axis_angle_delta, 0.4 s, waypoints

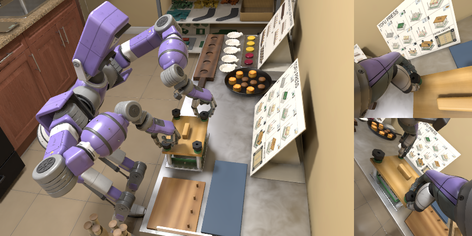R 427 -164 131, 0 0 -100, 91 42 0, 29, tips 14 24 124, 24 68 126, 6 67 125, -10 40 64. L 537 17 131, 0 0 -100, -93 -38 0, 29, tips 15 -25 124, 24 -69 126, 7 -69 125, -10 -40 63. Base. Camera 728 -914 936, -24 72 -65, 97 23 -10

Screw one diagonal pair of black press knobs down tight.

right position: 0.0 0.1 0.0; rotation: -0.01 0.00 -1.00 47.0; gripper: 1.3; thumb: 0.3 1.6 -0.3; index: -0.1 -0.9 -0.2; middle: 0.0 -0.9 -0.3; ring: 0.0 0.0 -0.5
left position: 0.0 -0.1 0.0; rotation: 0.00 0.00 -1.00 44.6; gripper: 1.4; thumb: 0.1 -1.3 -0.3; index: -0.1 0.9 -0.2; middle: 0.0 0.5 -0.1; ring: 0.0 -0.1 -0.5
base: 0.0 0.0 0.0
